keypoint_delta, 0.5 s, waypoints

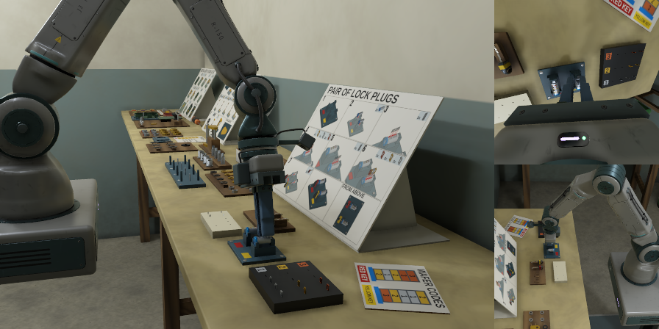R 32 284 784, 9 95 -29, 27 -30 -91, 12. Camera 331, 0 22 98, 100 0 0

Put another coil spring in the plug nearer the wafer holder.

R485477534495503514495507513
